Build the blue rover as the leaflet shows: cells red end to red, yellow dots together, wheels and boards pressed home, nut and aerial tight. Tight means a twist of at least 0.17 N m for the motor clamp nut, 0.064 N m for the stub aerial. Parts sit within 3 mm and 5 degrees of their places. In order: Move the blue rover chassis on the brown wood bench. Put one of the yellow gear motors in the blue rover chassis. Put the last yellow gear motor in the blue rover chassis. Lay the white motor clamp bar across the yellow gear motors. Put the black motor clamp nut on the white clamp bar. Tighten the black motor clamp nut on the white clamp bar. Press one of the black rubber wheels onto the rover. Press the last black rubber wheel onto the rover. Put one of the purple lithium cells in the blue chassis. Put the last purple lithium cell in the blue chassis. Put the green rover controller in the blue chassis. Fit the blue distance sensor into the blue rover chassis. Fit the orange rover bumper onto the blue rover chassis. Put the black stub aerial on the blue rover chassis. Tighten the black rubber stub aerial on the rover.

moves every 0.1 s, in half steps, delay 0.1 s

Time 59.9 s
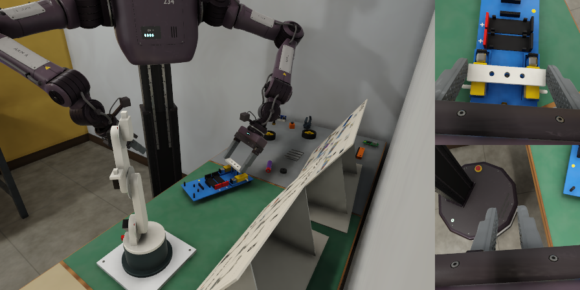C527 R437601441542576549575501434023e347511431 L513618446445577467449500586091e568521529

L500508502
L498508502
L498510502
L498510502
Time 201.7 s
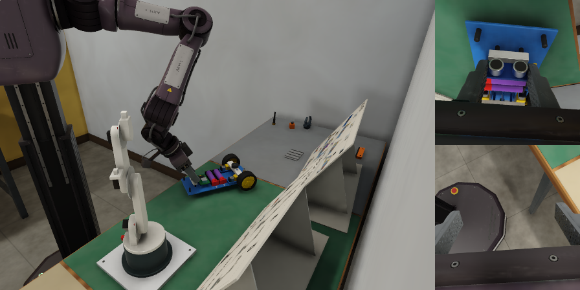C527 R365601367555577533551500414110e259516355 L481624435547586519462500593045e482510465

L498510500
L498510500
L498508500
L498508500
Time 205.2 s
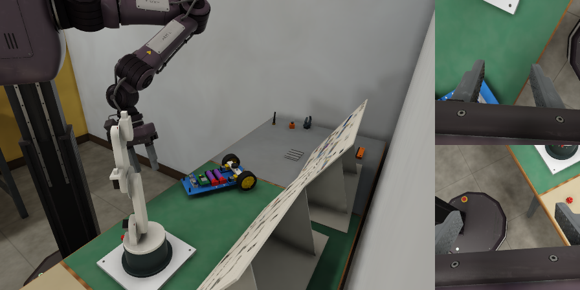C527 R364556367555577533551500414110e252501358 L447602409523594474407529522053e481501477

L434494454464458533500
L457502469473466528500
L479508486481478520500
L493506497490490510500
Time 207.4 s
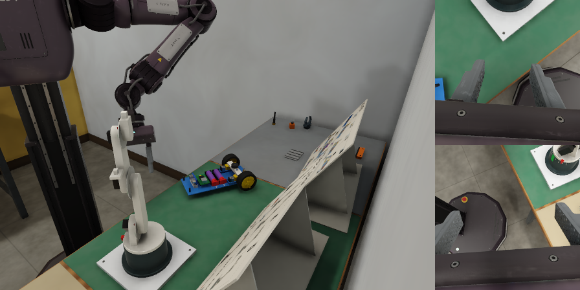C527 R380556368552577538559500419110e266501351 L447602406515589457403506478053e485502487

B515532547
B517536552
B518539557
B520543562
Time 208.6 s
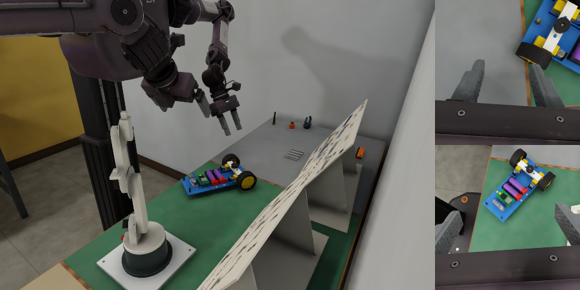C527 R485556413521577561594500467110e397501333 L518602483537589473433505426053e503502568

B525558582
B525557582
B525556582
L496500501500500498500 B524555580
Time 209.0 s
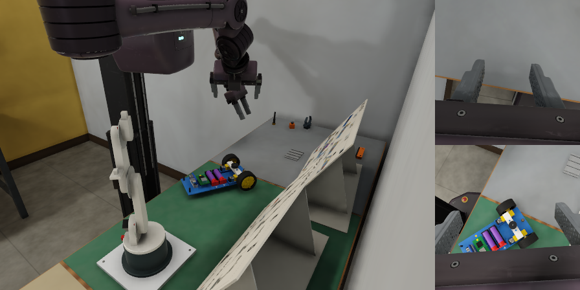C527 R517556449505577564600500492110e453501349 L531602525543589483453505412053e495502604

B524554578
L496498501 B523552575
B522551573
B522548569
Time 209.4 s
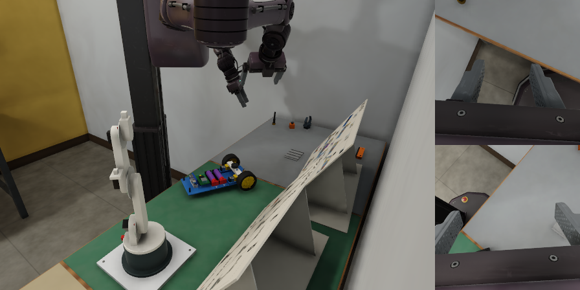C527 R538556489490577563599500516110e500501377 L534602566546589494476506403053e480502635

B521545566
B519542561
B518539556
B517535551
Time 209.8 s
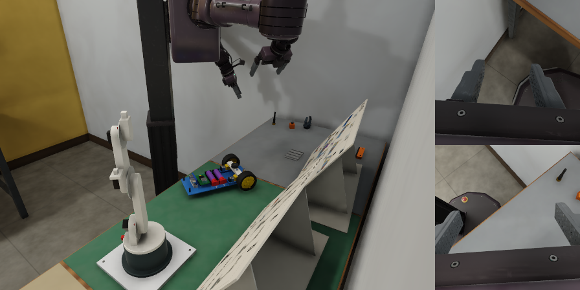C527 R548556526477577560594500535110e534501410 L529602601546589503495505400053e461502657

B515531546
B513527541
B511523535
B509519528
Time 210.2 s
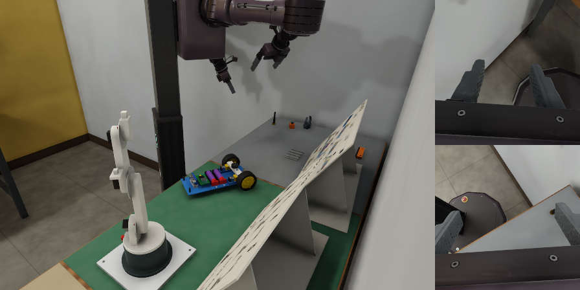C527 R550556552469577556588500548110e553501436 L521602623546589509509505401053e445502671

B508515521
B506510515
B503506509
hold
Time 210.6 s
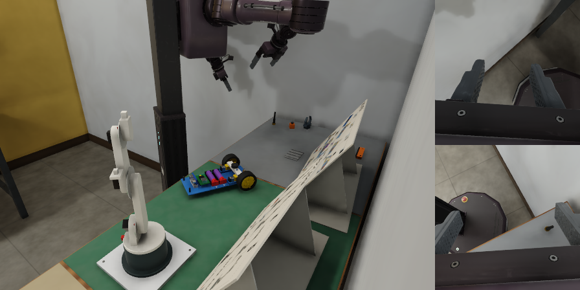C527 R550556564466577554585500553110e561501450 L516602633545589512515505401053e437502676

hold
R506496499492510502500
R519496502481522506500
R536504499471536508500
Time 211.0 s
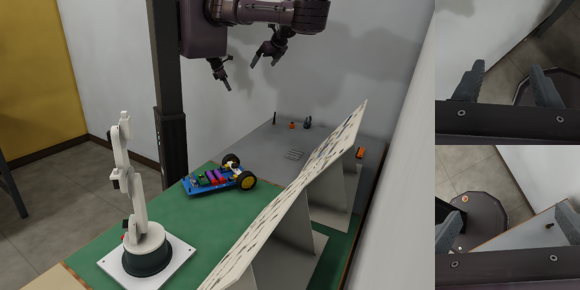C527 R551556563468579553587503548110e563501452 L516601633545588512515506401053e436502677

R553514490465548509500
R565522477463554507500
R571530468464556505500
R576536459466558503500e516486521
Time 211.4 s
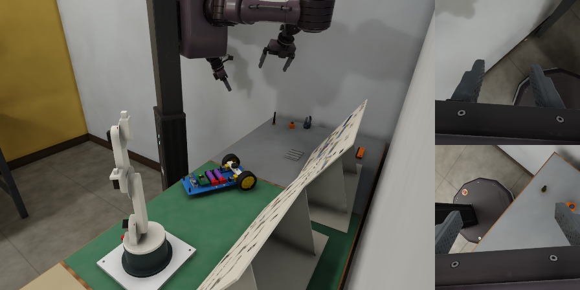C527 R564560561480589540598517511110e568500459 L516602633545589512515506401053e437502677

R579540454467558500500e514474520
R582544452471560497500e511466516 Le504500501
R582548452473560495500e512466520
R584550447476562492500e510478520
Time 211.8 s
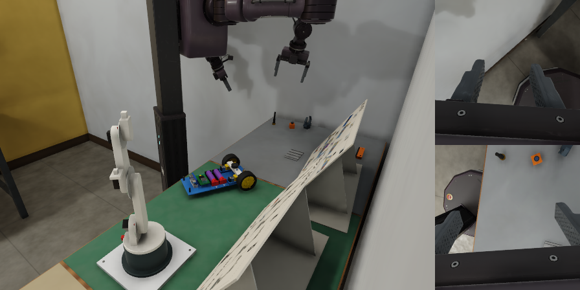C527 R582570551494597523591515462110e571496463 L516602633545589512516506401053e437502677

R583550445478562490500e511496516
R583552443481562485500e512508522
R583554443482562483500
R582556441484562481500
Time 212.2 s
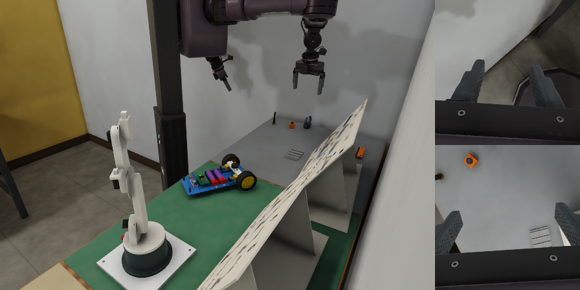C527 R601581539510599506563499423110e573494466 L516602633545589512516506401053e437502677

R580558440488562480500
R578560440491560475500
R578560440491560473500
R576562439494560471500
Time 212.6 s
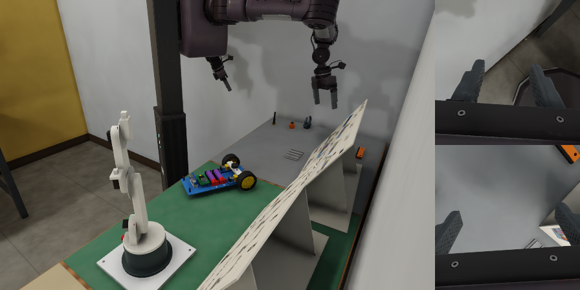C527 R620594526525596489519484403110e575498470 L516602633545589512516506401053e437502677

R574562439496558468500
R569564438499556465500
R564566439501556463500
R553568439503554461500
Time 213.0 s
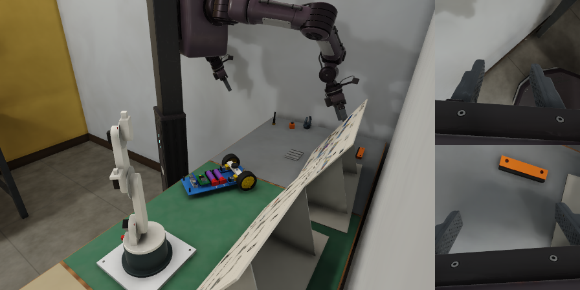C527 R637608512538588472471483406110e577506476 L516602633545589512516506401053e437502677

R544564445505548460500
R526552456504536469500
R511538471504524477500
R501520485502512487500
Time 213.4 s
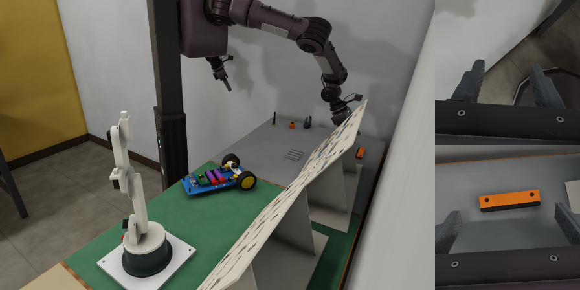C527 R646621501548578460439497421110e577517481 L516602633545589512516506401053e437502677

R497506496501504496500
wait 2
R498498498
hold
R503506495500496500500
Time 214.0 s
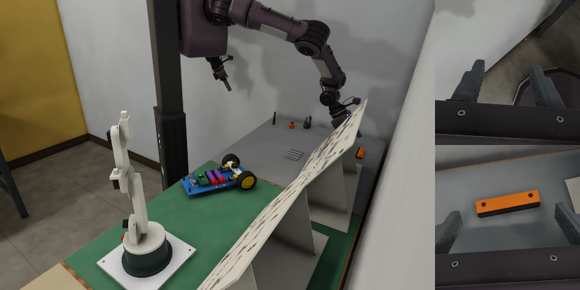C527 R646623500550576459436500423110e576519482 L516602633545589512516506401053e437502677

R512520488500488500500
R519530482500484500500
R523532479500486500500
R521530482502490500500
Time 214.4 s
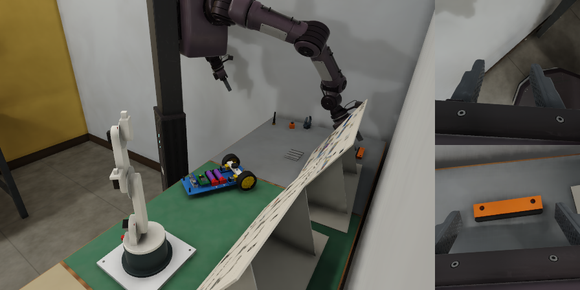C527 R649627498552577462442499419110e576520482 L516602633545589512516506401053e437502677

R515528485
R511518492
R504506497
hold
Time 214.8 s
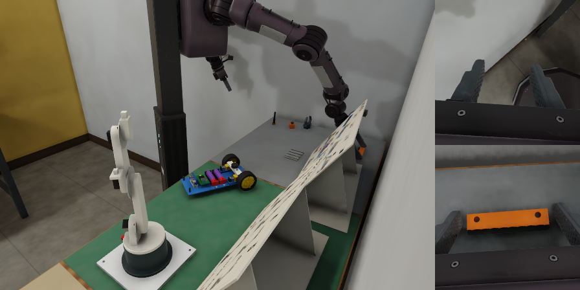C527 R653633495554577465446500416110e575523484 L516602633545589512516506401053e437502677

hold
R498498498500500500476
hold
R498498500
hold
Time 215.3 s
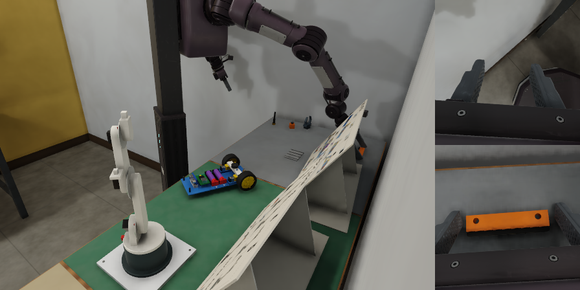C527 R653633495554577465446500416110e575524484 L516602633545589512516506401053e437502677

hold
hold
hold
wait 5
R498498502
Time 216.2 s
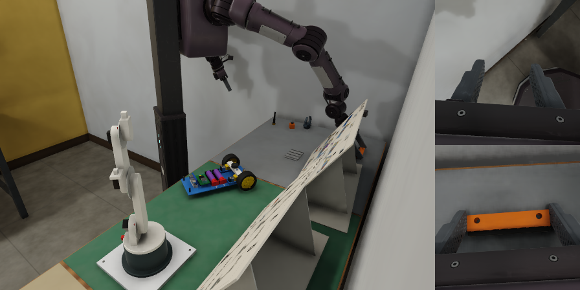C527 R653633495554577465446500416095e575524484 L516602633545589512516506401053e437502677

hold
hold
hold
R498476500
R495454505500496502500
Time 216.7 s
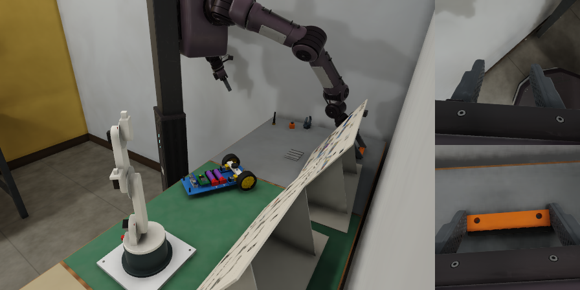C527 R653633495554577465446500416095e575524484 L516602633545589512516506401053e437502677

R486448523500480512500
R474452544500460522500
R450456558501446526500
R427460567503440526500e493446454
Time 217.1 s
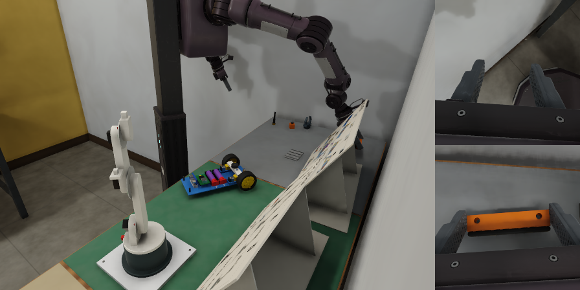C527 R650623501552581474460496408095e576515477 L516602633545589512516506401053e437502677

R413464568505440524500
R407466565506440519500
R404468563507440515500
R402472562508440511500
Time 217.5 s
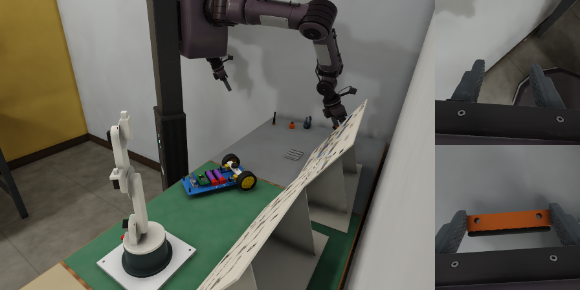C527 R632615515544590498506495400095e572504465 L516602633545589512515506401053e436502677

R402474560509442506500
R399474558511442504500
R396474555512440500500
R396476553513438495500
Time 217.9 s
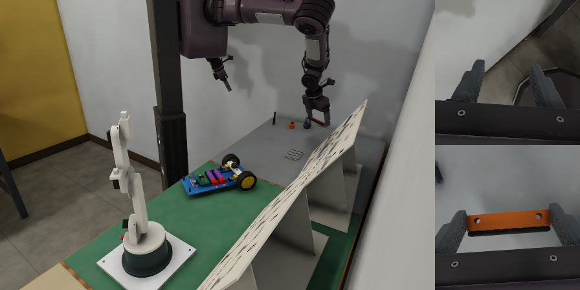C527 R610609529534592522549502413095e566501455 L516602633545589512515506401053e436502677

R396478551517438493500
R397482544519440490500e456514462
R403488535521442484500
R413494523521444482500
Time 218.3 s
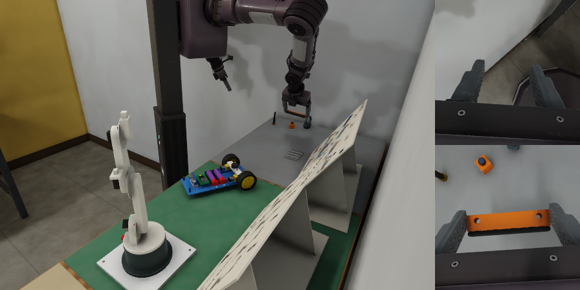C527 R588604540523586545583507445095e557502446 L516602633545589512515506401053e436502677

R438500508517456482500
R465506497514470487500
R483506495509484494500
hold
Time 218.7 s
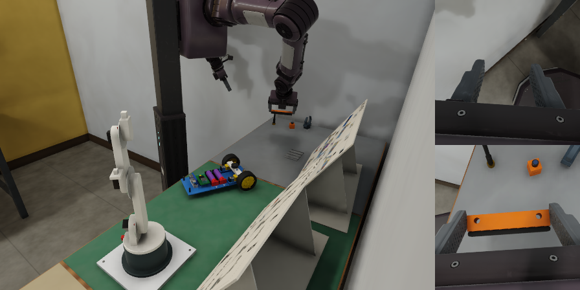C527 R574604542515577563597500477095e550503441 L516602633545589512516506401053e437502677

hold
R498500498
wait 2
R498500498
hold
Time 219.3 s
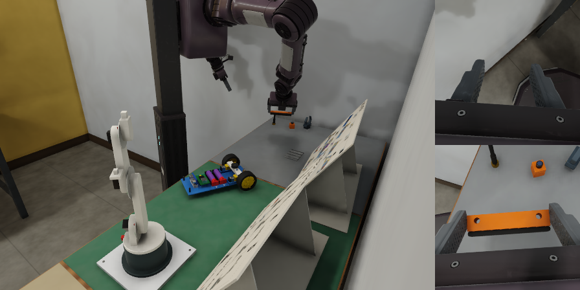C527 R573604542514576564598500479095e549503441 L516602633545589512515506401053e437502677

R498500498
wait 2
B499500498
B497498492
B493496482
B489493471
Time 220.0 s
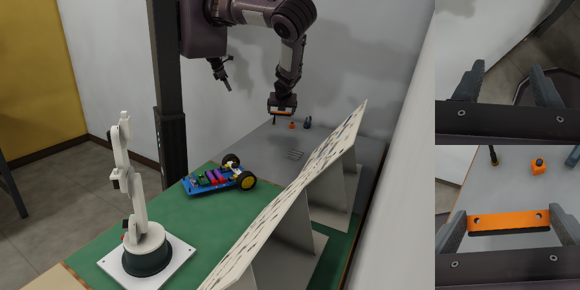C527 R573605541514576564597500478095e548503440 L517602632545589512514506401053e437502677

B486491462
B483489453
B479488446
B477487439
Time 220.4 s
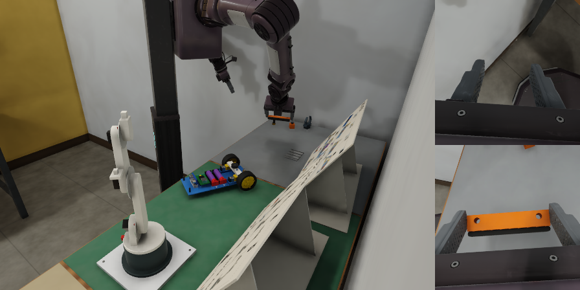C527 R567605523522576562594500467095e531503426 L522602620546589506503506400053e448502674

B475486433
B473484428
B471483425
B470483423
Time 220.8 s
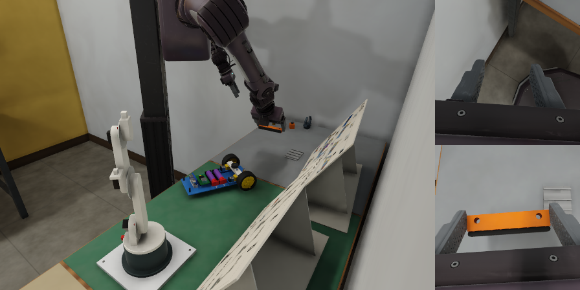C527 R552605494534576556586500448095e497503406 L527602598546589497483506402053e466502665

B470484422
B471484422
B471484423
R501498504498500500500 B472484426
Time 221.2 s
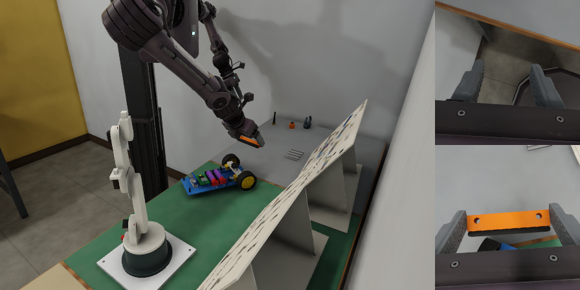C527 R527605464546575547571500429095e452503392 L528601571544589486460506409053e485502651

B473484430
R498498502 B475485435
B478487441
B481489449
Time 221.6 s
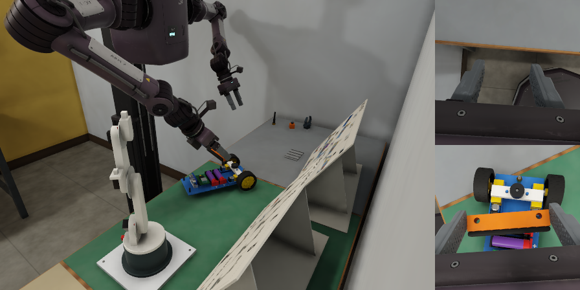C527 R498605443555576535554500416095e410503389 L523602547540589477441506420053e498502635

B484490457
B487492465
B491494474
B494497484
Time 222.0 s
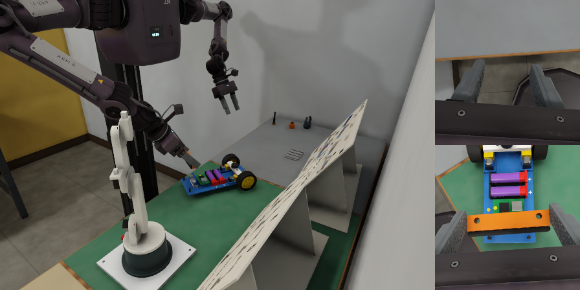C527 R478605433559576527541500409095e383503391 L517602533537589471430506428053e505502623

hold
hold
hold
hold
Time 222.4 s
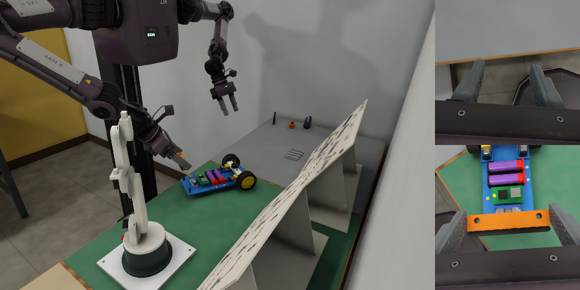C527 R474605431560576525539500408095e378503392 L515602530536589470428506431053e506502620

hold
hold
R494516501
R492536502
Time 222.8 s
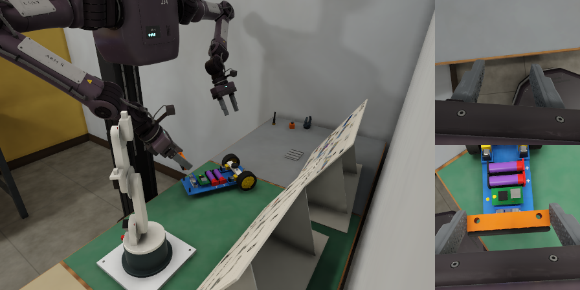C527 R474605431560576525539500408095e378503393 L516602530536589470428506431053e506502621

R490558500500502500500e524530495
R490570500e528540497
R488560500
R492540500
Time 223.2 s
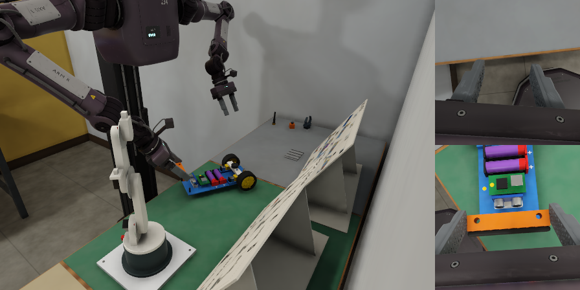C527 R472617431560576525538500408095e383509392 L516602530536589470428506430053e506502621

R494520501
hold
hold
hold
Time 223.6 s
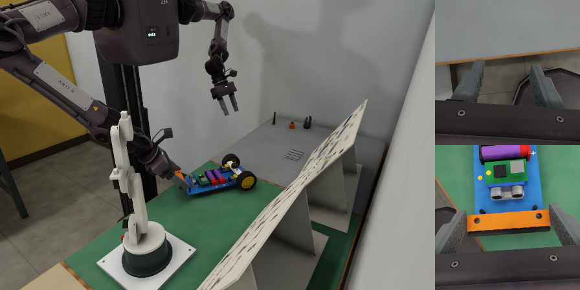C527 R471622431560576525538500407095e386512391 L516602530536589470428506430053e506502621

hold
hold
R498498500
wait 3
R502500502
R507502503
R507502505
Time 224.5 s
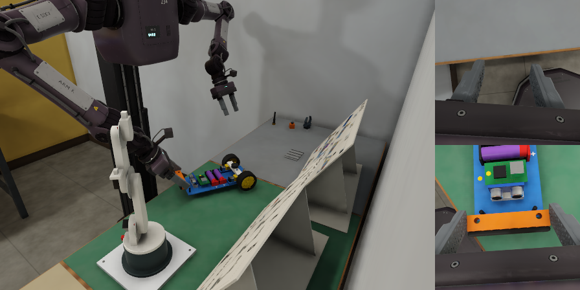C527 R472622431560576525538500407095e386512391 L516602530536589470428506430053e506502621

R507502505
R507502503
R507502503500502500500
R507504505
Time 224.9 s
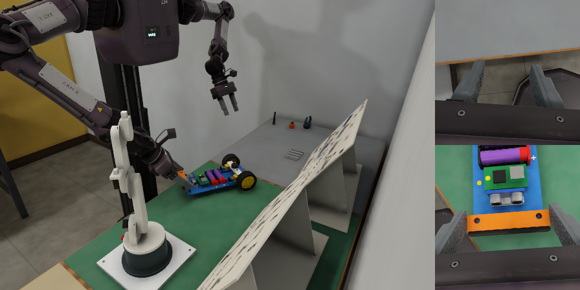C527 R474623432560576525538500407095e388513391 L516602530536589470428506431053e506502621

R507504505
R505504503
R500506502
R498508500
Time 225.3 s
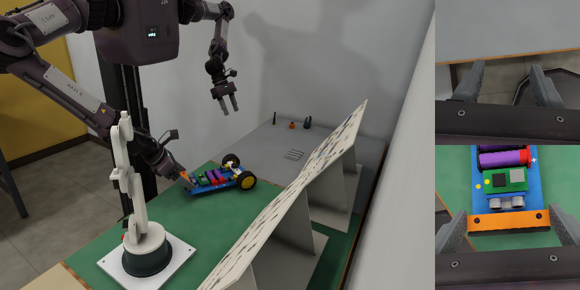C527 R475624433560576524537500407095e390514391 L516602530536589470428506430053e506502621

R498498500
hold
hold
hold
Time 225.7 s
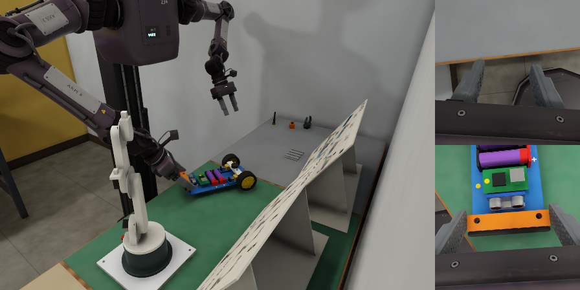C527 R475624433560576524537500407095e390514391 L516602530536589470428506430053e506502621

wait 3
R491496498
R485494497
R483492497
R485492495498500500500
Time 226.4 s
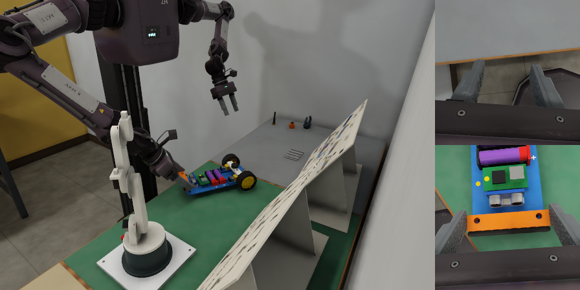C527 R474624432560576524537500407095e388514391 L516602530536589470428506430053e506502621

hold
R496498501
hold
R498500500
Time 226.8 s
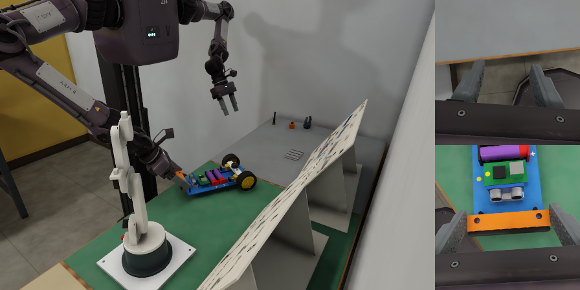C527 R472623431560576524537499407095e387512391 L516602530536589470428506430053e506502621

hold
R502500502
R505502503
R507502505
R509500504502498500500
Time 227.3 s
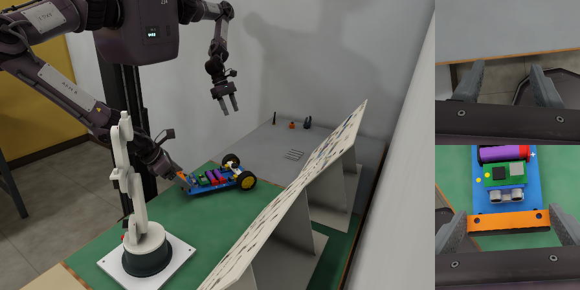C527 R473623432560576524537499407095e387513391 L516602530536589470428506430053e506502621

R509500504
R507502505
R505504503
R500506502
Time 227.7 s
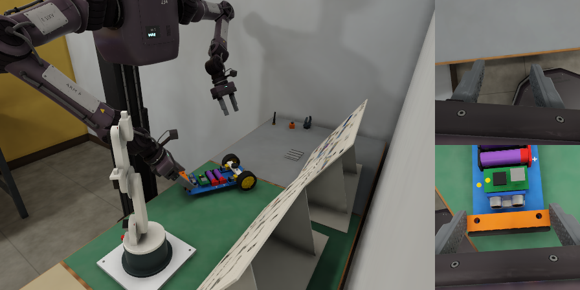C527 R475624433560576525538500408095e389514391 L516602530536589470428506430053e506502621

R500508500
R498510500
R498510500
R498508502
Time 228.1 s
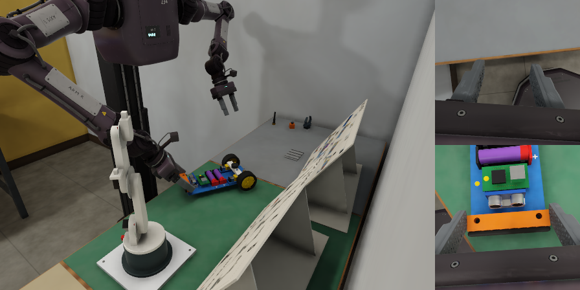C527 R475626432560576525538500408095e391515391 L516602530536589470428506430053e506502621

R498508502
R498508500
R498508500
R498508502
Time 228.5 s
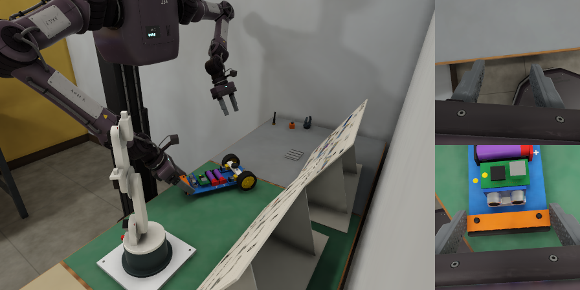C527 R475628432560576525538500408095e392516391 L516602530536589470428506430053e506502621

R498498500
hold
hold
hold
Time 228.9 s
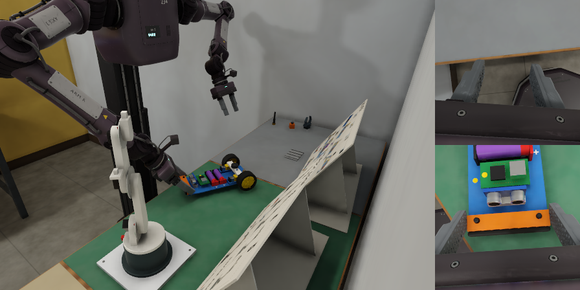C527 R475628432560576525538500408095e392517391 L516602530536589470428506430053e506502621

hold
hold
R498500502500500500510
hold
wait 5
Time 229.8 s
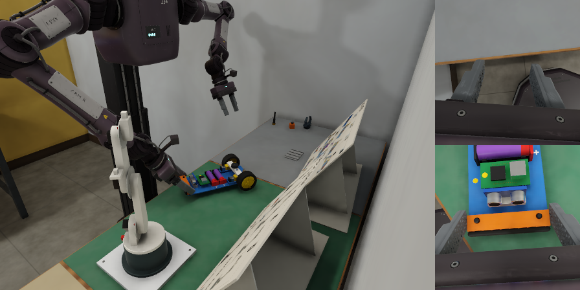C527 R475628433560576525538500408096e392517391 L516602530536589470428506430053e506502621

hold
hold
hold
R500478500500500498500 L505492507497488507500
R498456498500504500500 L518488517497476515475
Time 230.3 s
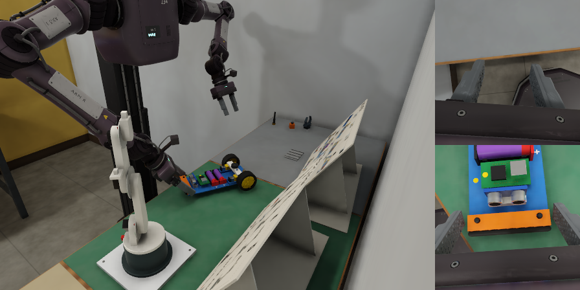C527 R475628433560576525538500408105e392517391 L516602530535589470429505430053e506502621

R492444491503518506500 L540492537496462521500
R484442481506534511500 L564498555495450527500
R473446465507548515500 L578502568495444527500
R462452450509558515500 L585508573497444527500
